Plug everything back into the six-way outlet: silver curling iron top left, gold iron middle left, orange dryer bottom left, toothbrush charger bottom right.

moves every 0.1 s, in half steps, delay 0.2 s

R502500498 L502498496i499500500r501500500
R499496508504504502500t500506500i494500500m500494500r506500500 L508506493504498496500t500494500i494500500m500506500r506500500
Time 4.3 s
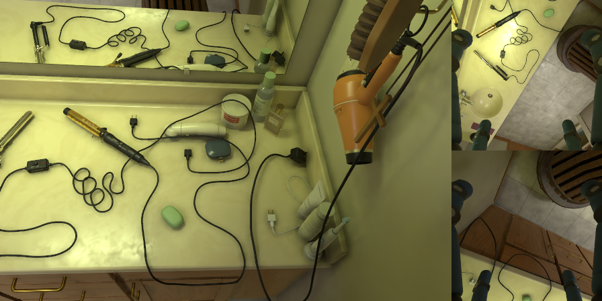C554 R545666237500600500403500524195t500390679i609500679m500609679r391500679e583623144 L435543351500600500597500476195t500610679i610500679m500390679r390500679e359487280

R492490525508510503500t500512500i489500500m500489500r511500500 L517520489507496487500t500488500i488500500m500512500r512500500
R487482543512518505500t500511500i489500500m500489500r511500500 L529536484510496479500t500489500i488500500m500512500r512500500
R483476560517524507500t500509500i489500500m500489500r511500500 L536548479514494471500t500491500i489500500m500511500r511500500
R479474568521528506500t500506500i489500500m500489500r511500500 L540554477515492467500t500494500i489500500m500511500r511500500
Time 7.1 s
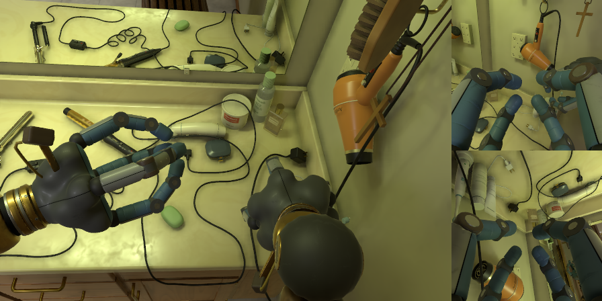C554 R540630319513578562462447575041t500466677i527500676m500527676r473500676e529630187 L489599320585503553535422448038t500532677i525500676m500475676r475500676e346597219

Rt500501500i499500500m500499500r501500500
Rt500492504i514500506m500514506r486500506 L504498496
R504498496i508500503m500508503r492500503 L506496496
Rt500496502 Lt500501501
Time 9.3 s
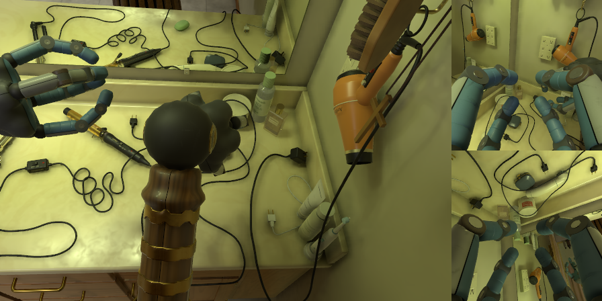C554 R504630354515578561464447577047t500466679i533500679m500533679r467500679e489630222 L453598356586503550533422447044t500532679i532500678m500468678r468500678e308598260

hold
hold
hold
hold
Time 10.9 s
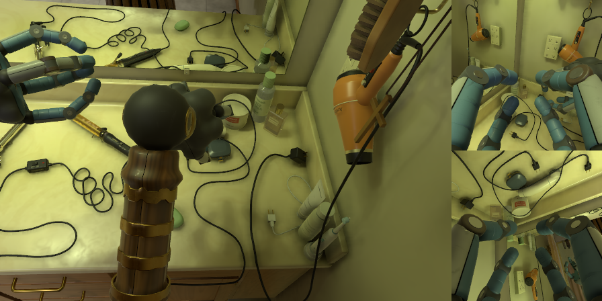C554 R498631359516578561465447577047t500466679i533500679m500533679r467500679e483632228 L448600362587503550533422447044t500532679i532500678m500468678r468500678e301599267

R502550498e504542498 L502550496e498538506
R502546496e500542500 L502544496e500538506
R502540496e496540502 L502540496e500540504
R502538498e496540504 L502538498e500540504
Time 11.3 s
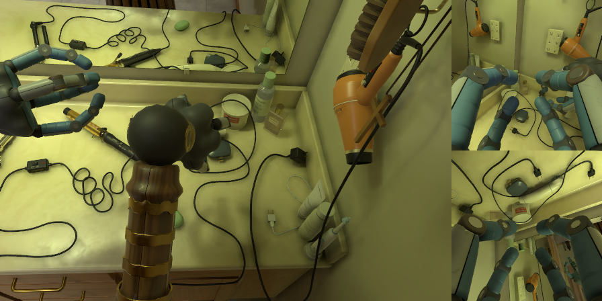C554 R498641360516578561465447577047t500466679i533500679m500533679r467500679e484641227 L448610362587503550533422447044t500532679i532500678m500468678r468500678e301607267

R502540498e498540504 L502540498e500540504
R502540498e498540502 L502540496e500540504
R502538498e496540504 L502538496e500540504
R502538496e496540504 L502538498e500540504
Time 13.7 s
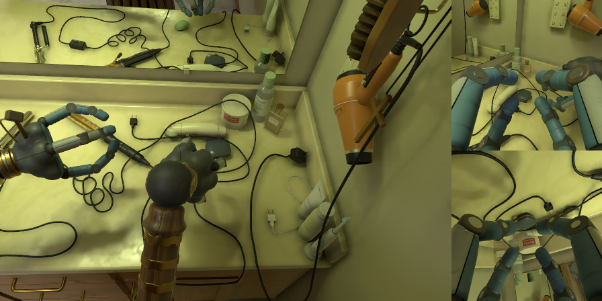C554 R500678360515579559473446580047t500466679i533500679m500533679r467500679e481677230 L448646362587503550533422447044t500532679i532500678m500468678r468500678e301645267

R527504508494528523500
R527504506494530521500
R527504506494530521500
R526506504493530519500
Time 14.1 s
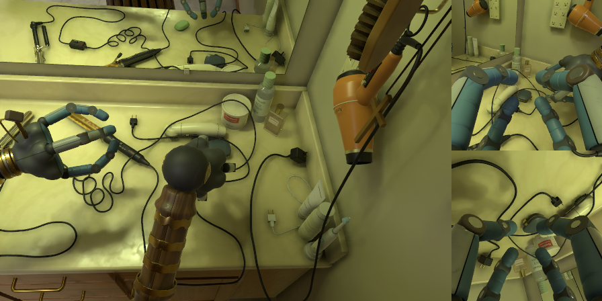C554 R506679362514585551500448585047t500466679i533500679m500533679r467500679e476674238 L448646362587503550533422447044t500532679i532500678m500468678r468500678e301645267

R526506504493530519500
R524504504495530518500
R526504502495532518500
R526506500493532517500e477476540
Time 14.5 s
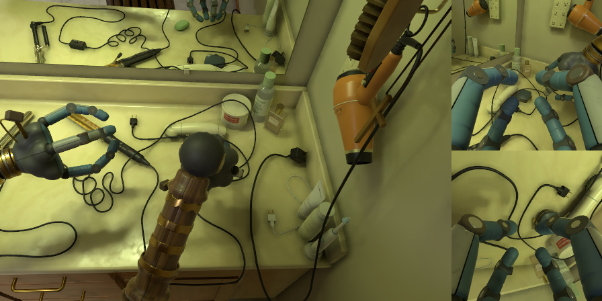C554 R511681364512589544527454585047t500466679i533500679m500533679r467500679e471671247 L448646362587503550533422447044t500532679i532500678m500468678r468500678e301645267

R524506500493532517500
R524504500493532515500
R526504498495532514500
R526504498495532514500
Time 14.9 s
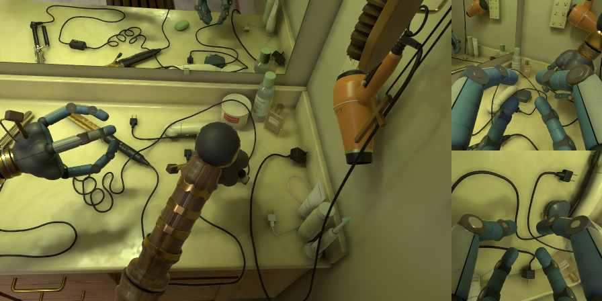C554 R516683364509592537552464577047t500466679i533500679m500533679r467500679e467666255 L448646362587503550533422447044t500532679i532500678m500468678r468500678e301645267

R526506496495532514500
R526506496495534512500
R524506494493534513500
R524504494493534513500
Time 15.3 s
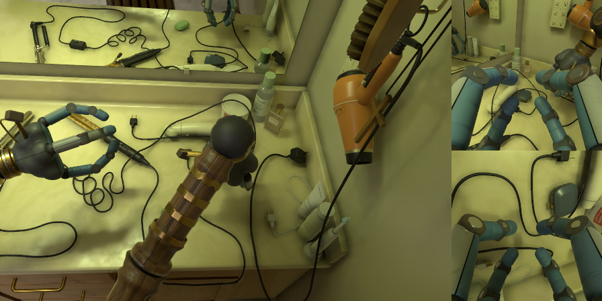C554 R521684364508595531573474563047t500466679i533500679m500533679r467500679e465662262 L448646362587503550533422447044t500532679i532500678m500468678r468500678e301645267

R526504494495534510500e490476531
R525506492495534510500
R523506490495534510500
R523506488495534508500
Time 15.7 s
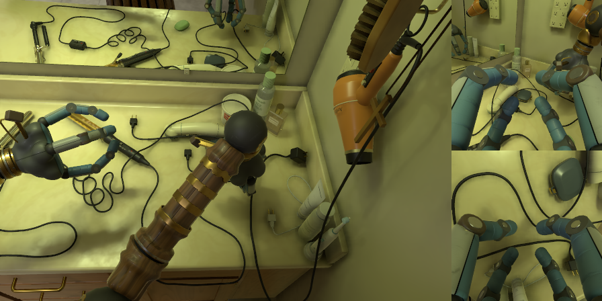C554 R527686363506597525589484542047t500466679i533500679m500533679r467500679e463657268 L448646362587503550533422447044t500532679i532500678m500468678r468500678e301645267

R523504488495534508500
R523506488495534508500
R523506488497536508500
R523506486496536506500
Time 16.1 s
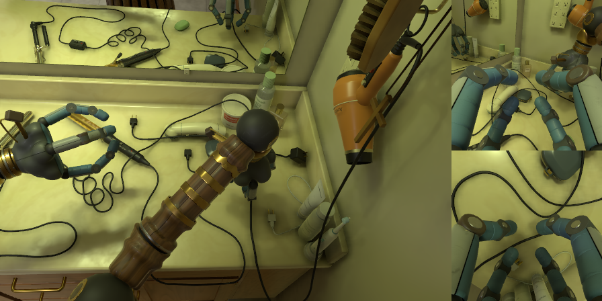C554 R531687361505598519598492518047t500466679i533500679m500533679r467500679e463653273 L448646362587503550533422447044t500532679i532500678m500468678r468500678e301645267

R523506484496534506500
R523504484494534506500
R523506484494536506500
R523506482496536506500e498480520
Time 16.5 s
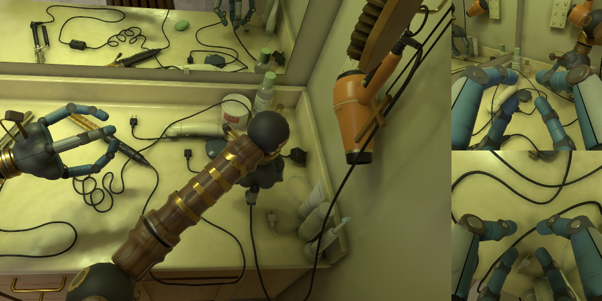C554 R536689358504599515600498491047t500466679i533500679m500533679r467500679e463650277 L448646362587503550533422447044t500532679i532500678m500468678r468500678e301645267

R521506482496536506500
R521506480496536506500
R522506478496534504500
R522506476496536504500
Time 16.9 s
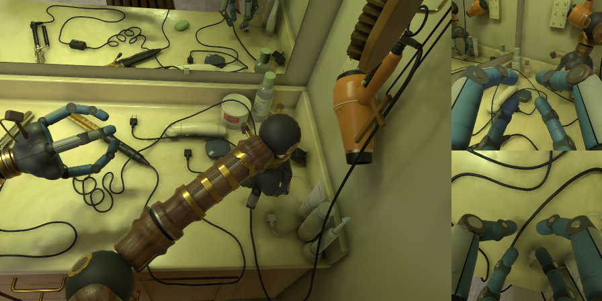C554 R541690355502599511593502464047t500466679i533500679m500533679r467500679e462646281 L448646362587503550533422447044t500532679i532500678m500468678r468500678e301645267

R522506478496536504500
R520504478496534504500
R518504478496532502500
R517504481498526502500
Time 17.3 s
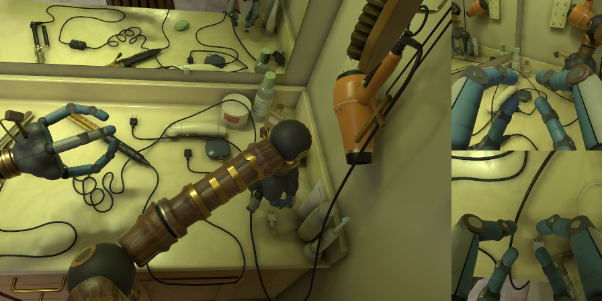C554 R545692350501600508580504440047t500466679i533500679m500533679r467500679e463644284 L448646362587503550533422447044t500532679i532500678m500468678r468500678e301645267

R513504487498520502500
R507502491
hold
R500498498500500500500
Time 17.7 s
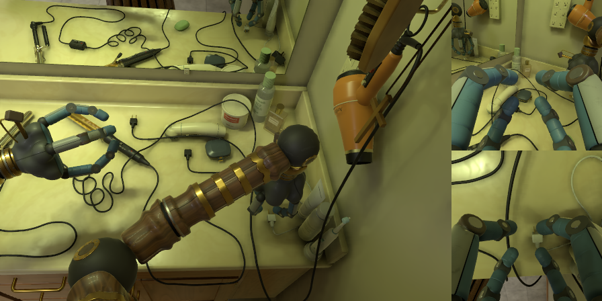C554 R548693347500600506569504427047t500466679i533500679m500533679r467500679e464642285 L448646362587503550533422447044t500532679i532500678m500468678r468500678e301645267

hold
R504502498
R516516499502494500500
R528532500504488500500
R526542500504490500500
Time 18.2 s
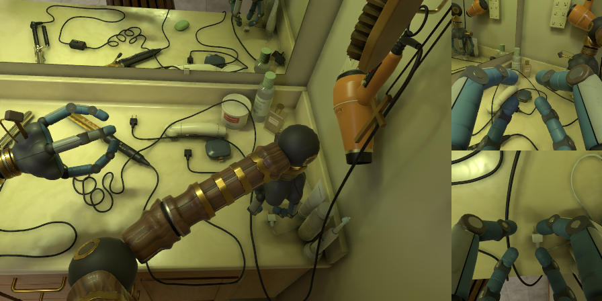C554 R548693347500600506568504427047t500466679i533500679m500533679r467500679e464642285 L448646362587503550533422447044t500532679i532500678m500468678r468500678e301645267

R518542501504492500500t500503500i498500500m500498500r502500500
R508540501t500508500i495500500m500495500r505500500
R502534500t500505500
R500520500t500505500i495500500m500495500r505500500
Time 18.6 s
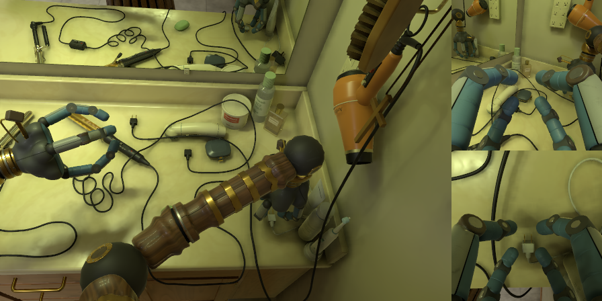C554 R553702348500600508573505432047t500467679i533500679m500533679r467500679e468645284 L448646362587503550533422447044t500532679i532500678m500468678r468500678e301645267

R502506498t500504500i495500500m500495500r505500500
Ri495500500m499500500r502500500
Rt500501499i497500498m500497498r503500498
Rt500503497i494500496m499493496r507501496
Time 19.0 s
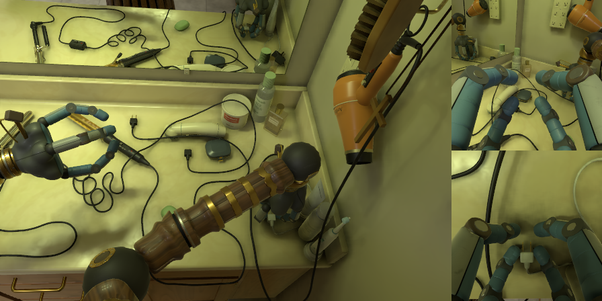C554 R553707348500600508573506432035t500474679i527500679m500528679r472500679e469647283 L448646362587503550533422447044t500532679i532500678m500468678r468500678e301645267

Rt500506496i491500494m499488494r512501494
Ri492500496m499488495
Rr510502495
hold
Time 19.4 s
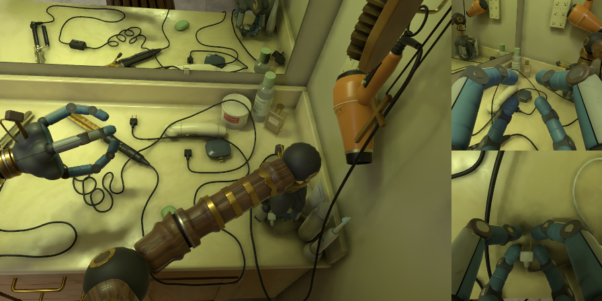C554 R554707348500600508573506432027t500478676i521500675m502525677r475498677e469647283 L448646362587503550533422447044t500532679i532500678m500468678r468500678e301645267

hold
hold
R502478498r507505497
R502458498500500498500e493484515
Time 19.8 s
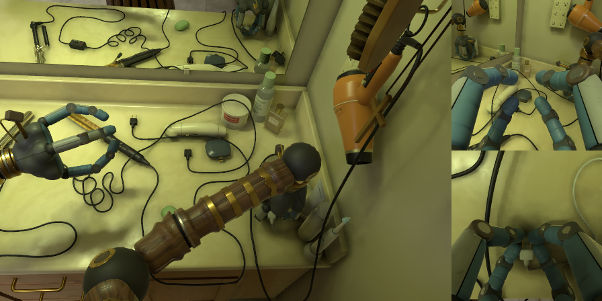C554 R554707348500600508573506432021t500482675i516500673m505522676r478495676e469647283 L448646362587503550533422447044t500532679i532500678m500468678r468500678e301645267

R502452498499500490500
R504454498499500484500
R506458498496500480500
R508464497496500480500
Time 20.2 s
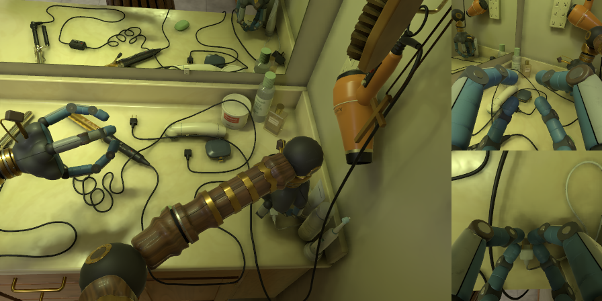C554 R554700348503600508573503432021t500482675i515500673m505522676r478495676e467645284 L448646362587503550533422447044t500532679i532500678m500468678r468500678e301645267

R508466499498498480500
R508466499498498480500
R506466500498500480500
R506468500498500480500
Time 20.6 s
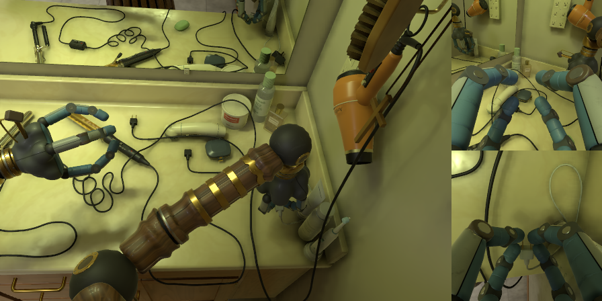C554 R556691348518598507573491433021t500482675i515500673m505522676r478495676e463647281 L448646362587503550533422447044t500532679i532500678m500468678r468500678e301645267

R508470499500500480500
R510472501500500480500
R508470501500500480500
R508470501500500480500
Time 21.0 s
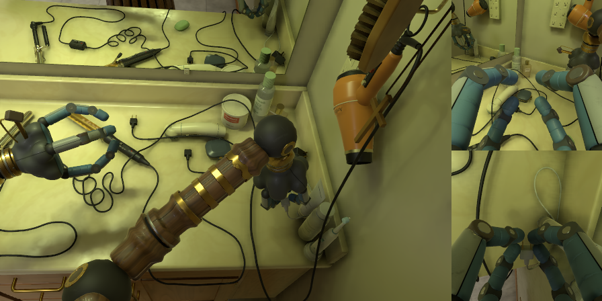C554 R558684348532594506571480433021t500482675i515500673m505522676r478495676e461649277 L448646362587503550533422447044t500532679i532500678m500468678r468500678e301645267

R510470501500500480500
R510472501500500480500
R508472503501500482500
R510472501501500482500
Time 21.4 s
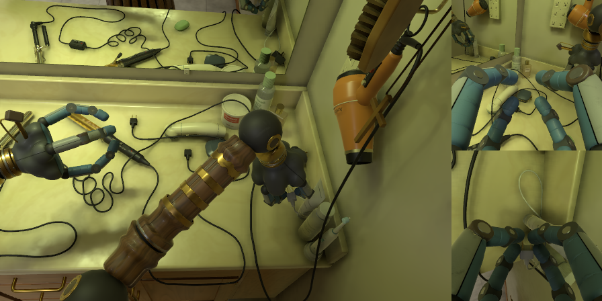C554 R560678349546588507567470433021t500482675i515500673m505522676r478495676e460651274 L448646362587503550533422447044t500532679i532500678m500468678r468500678e301645267

R510474501501500482500
R510476501503500482500
R510476501503500482500
R510478501501500482500
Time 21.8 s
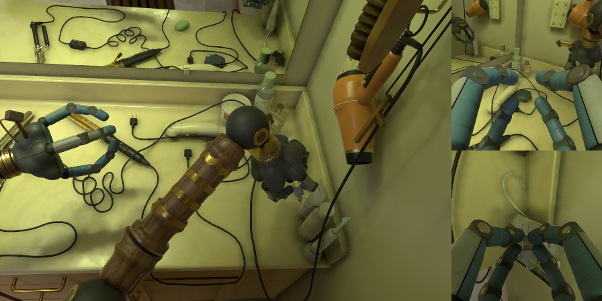C554 R562671350558581507563461433021t500482675i515500673m505522676r478495676e460654271 L448646362587503550533422447044t500532679i532500678m500468678r468500678e301645267

R510478501501500484500
R510478503501500484500
R510478503501500484500e500504494
R510480501501500484500e500504494
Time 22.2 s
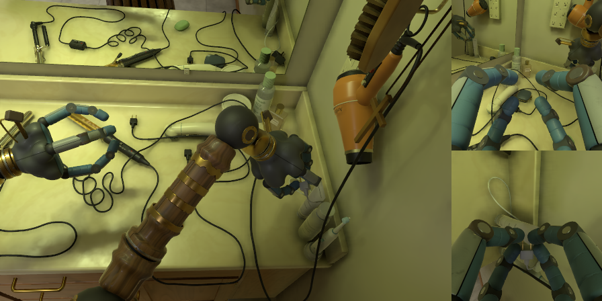C554 R565666351568573508557454432021t500482675i515500673m505522676r478495676e461656268 L448646362587503550533422447044t500532679i532500678m500468678r468500678e301645267

R510478501501500484500
R512478501501500482500
R510478501501500484500
R508482499501500486500
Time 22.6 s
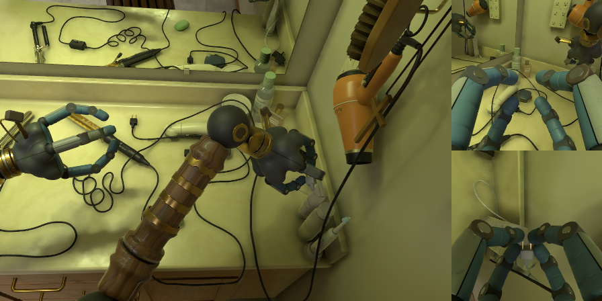C554 R567661352576564508551448432021t500482675i515500673m505522676r478495676e461657266 L448646362587503550533422447044t500532679i532500678m500468678r468500678e301645267

R506488500
hold
hold
hold
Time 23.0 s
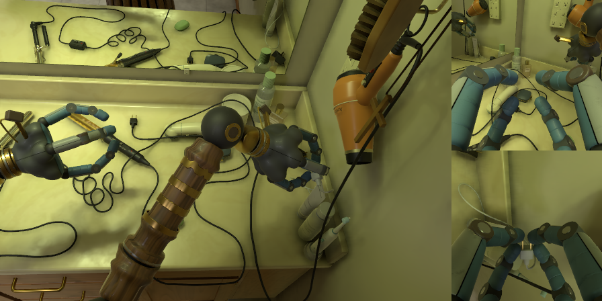C554 R569657353582556508546443432021t500482675i515500673m505522676r478495676e462659264 L448646362587503550533422447044t500532679i532500678m500468678r468500678e301645267

hold
R509498517
R515498539
R514498553
R511500557
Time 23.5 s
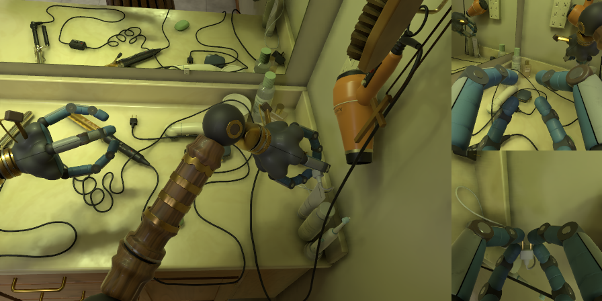C554 R570657356582556508546443432021t500482675i515500673m505522676r478495676e463658266 L448646361587503550533422446044t500532679i532500678m500468678r468500678e301645267

R503506558500498504500
R496512554501498510500
R491520537501498516500e497462538
R487528515500496522500
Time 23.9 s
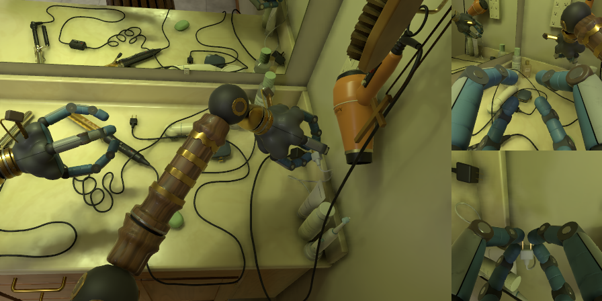C554 R571659369581558508547444432021t500482675i515500673m505522676r478495676e464651276 L448646362587503550533422447044t500532679i532500678m500468678r468500678e301645267

R484532503498496526500
R486532497498498526500
R488532497498498526500
R490534495498498526500
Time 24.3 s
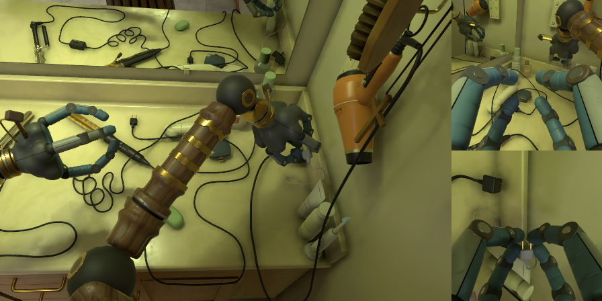C554 R567665373570571508557451433021t500482675i515500673m505522676r478495676e463645282 L448646362587503550533422447044t500532679i532500678m500468678r468500678e301645267

R489532493498498526500
R489530491498498526500
R491530491500498526500
R493530489500498524500
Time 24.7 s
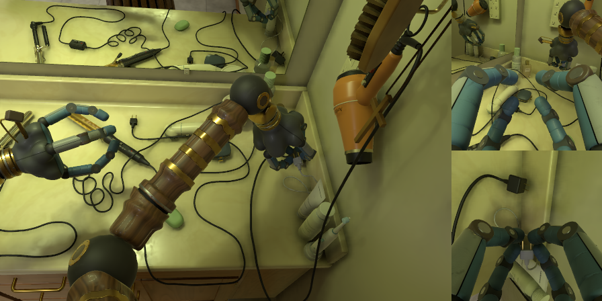C554 R564673372555583508566462435021t500482675i515500673m505522676r478495676e464641286 L448646362587503550533422447044t500532679i532500678m500468678r468500678e301645267

R495528486500498524500
R495528486500498524500
R495528486500500522500
R495528486500500522500
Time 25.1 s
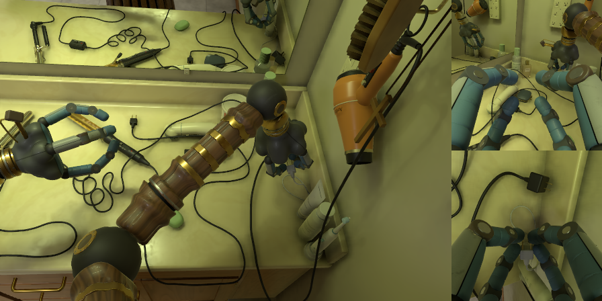C554 R562680371541591508572473436021t500482675i515500673m505522676r478495676e465639289 L448646362587503550533422447044t500532679i532500678m500468678r468500678e301645267

R495530484500498524500
R497530484500498524500e516484519
R497530484500498524500
R495528486502498522500
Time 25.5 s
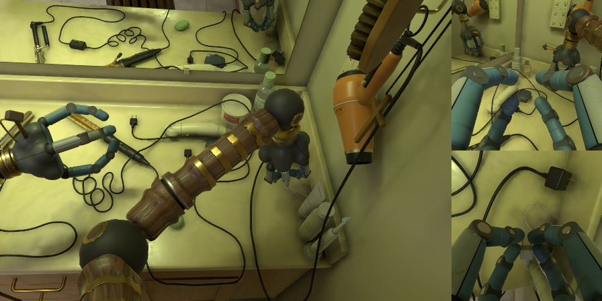C554 R560688367523597508577487437021t500482675i515500673m505522676r478495676e468637291 L448646362587503550533422447044t500532679i532500678m500468678r468500678e301645267

R495530484502498522500
R495534484500498522500
R497534486499498518500
R499532488501500510500
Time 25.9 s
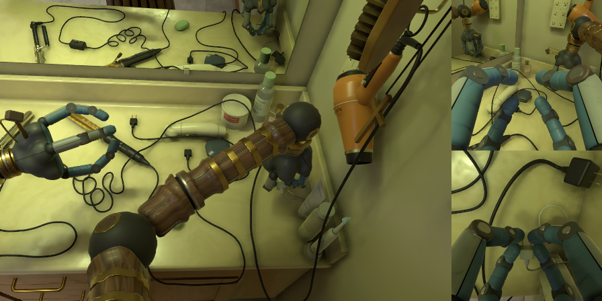C554 R558695365507599508579500438021t500482675i515500673m505522676r478495676e471635294 L448646362587503550533422447044t500532679i532500678m500468678r468500678e301645267

R499530490500500504500
R497528490500500502500
R499528490
R499526492r507504497
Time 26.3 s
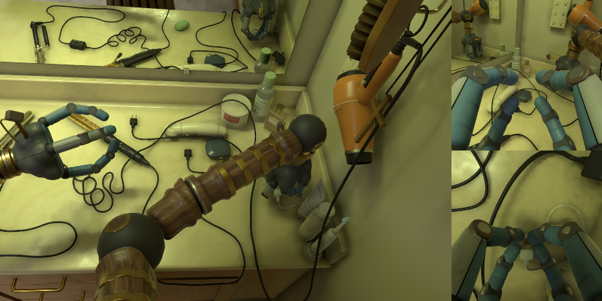C554 R557702363500600508579505439021t500482675i515500673m505522676r478495676e474636294 L448646362587503550533422447044t500532679i532500678m500468678r468500678e301645267

R500516494t500496501i504500501m496497498r503504498
Rt500490503i512500504m496505501r495504501
Rt500487504i516500506m496510503r490504503
R502498498t500489503i514500505m496510503r490504503
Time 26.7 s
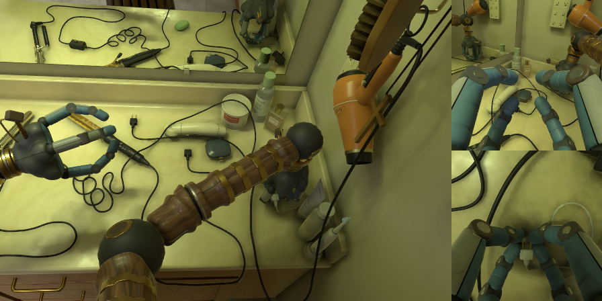C554 R557707362499600508579505439023t500480675i517500673m504523676r477495676e475638292 L448646362587503550533422447044t500532679i532500678m500468678r468500678e301645267

Rm497508502r492503502
Rm499503501r497501501
Rm500501500
Rr501500500
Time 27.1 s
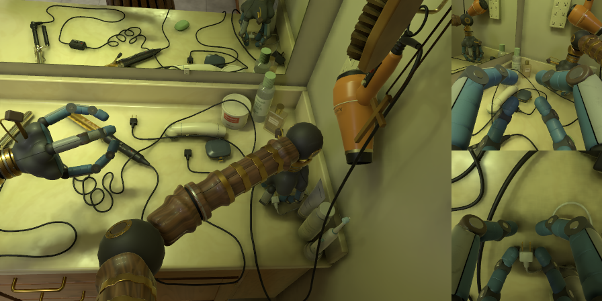C554 R557707362500600508579505439046t500467679i532500679m500533679r467500679e475638292 L448646362587503550533422447044t500532679i532500678m500468678r468500678e301645267

hold
Rm500499500
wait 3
R500474498
R496448498
R478438506504498504500
R459444513508496505500i501500500m500501500r499500500e471476510
R434464523515496509500e456482501
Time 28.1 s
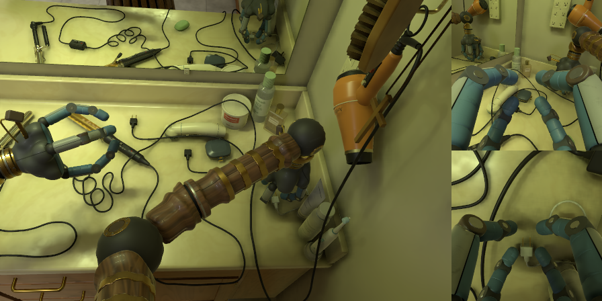C554 R556701362500600508579505439046t500467679i533500679m500533679r467500679e473637293 L448646362587503550533422447044t500532679i532500678m500468678r468500678e301645267

R410484531519496511500e445492488
R402494536521496510500e440498481
R401494540521496510500e440496479
R403496540521498506500
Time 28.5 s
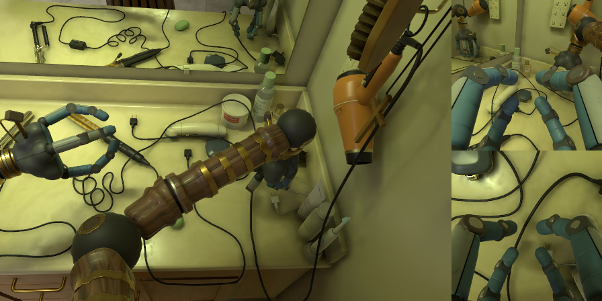C554 R542693367493598519580516442047t500467679i533500679m500533679r467500679e463634292 L448646362587503550533422447044t500532679i532500678m500468678r468500678e301645267

R401498540518500505500
R401500542518502503500
R403500544520502500500
R405500544520504496500
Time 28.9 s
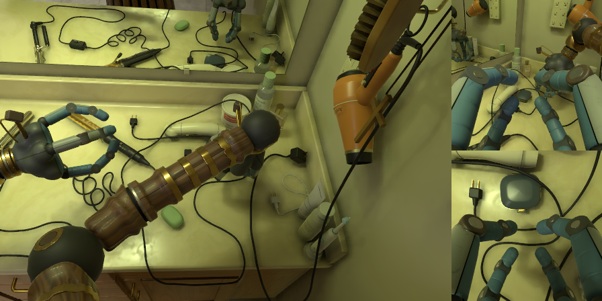C554 R520692377488594533580529447047t500467679i534500679m500533679r466500679e449634286 L448646362587503550533422447044t500532679i532500678m500468678r468500678e301645267

R409500541518506495500
R426500534514504497500e457496469
R448500524510502497500
R475500512506502498500
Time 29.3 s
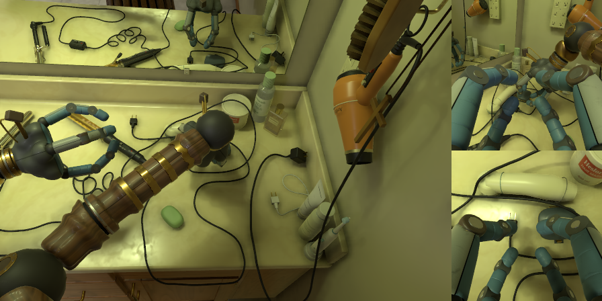C554 R499693387491589546578534448047t500467679i534500679m500533679r466500679e437635276 L448646362587503550533422447044t500532679i532500678m500468678r468500678e301645267

R492500503
hold
hold
R502516506
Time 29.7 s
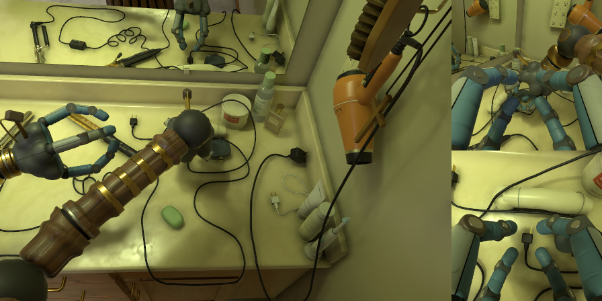C554 R491693391493587550578535449047t500467679i534500679m500533679r466500679e433634273 L448646362587503550533422447044t500532679i532500678m500468678r468500678e302645267

R503534516
R504540520
R499536518t500503500i497500500m500496500r504500500
R499532514t500505500i495500500m500494500r506500500
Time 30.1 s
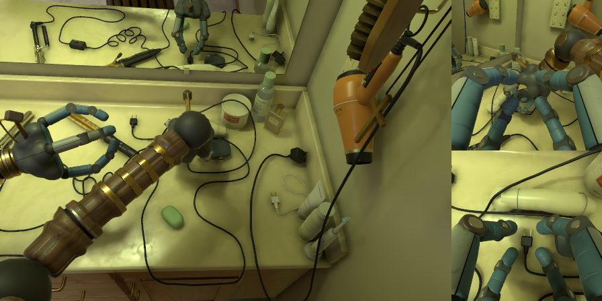C554 R491697393493587549578535449047t500467679i534500679m500533679r466500679e434635274 L448646362587503550533422447044t500532679i532500678m500468678r468500678e301645267

R499526512t500505500i495500500
R499514508t500505500i494500500m500494500r506500500
Rt500505500i494500500m500498499r501500499
Rt500502499i497500498m500496498r504500498
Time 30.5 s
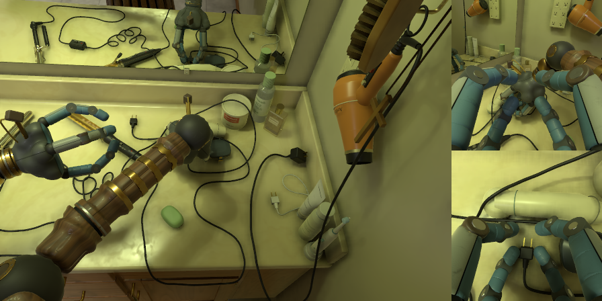C554 R491704397493587549578535449038t500471679i530500679m500529679r471500679e438636276 L448646362587503550533422447044t500532679i532500678m500468678r468500678e301645267

Rt500505498i492500496m499490496r510501496
Rt500507496i489500494m499485494r515501494
Rt500508497i489500495m499485494r515501494
Rm497487494r513503494
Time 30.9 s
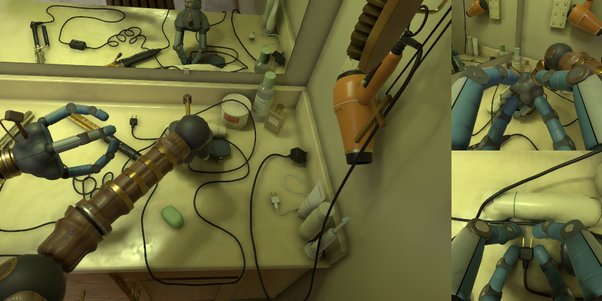C554 R491705398493587550578535449031t500475678i524500677m501526679r473499679e438636276 L448646362587503550533422447044t500532679i532500678m500468678r468500678e301645267

Rt500502499
hold
Rt500493504i510500506m495504502r497505502
R502494498r496505502
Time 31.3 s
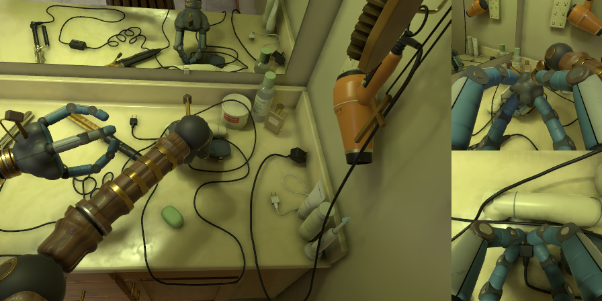C554 R491705398493587550578535449017t500483675i514500673m506520677r479494677e438636276 L448646362587503550533422447044t500532679i532500678m500468678r468500678e301645267

R502476498m494505503r496506503
R502452498500502500500m493502501r499507501
R504436496500504500500m494500500
R506428496500508500500m495498499r502505499
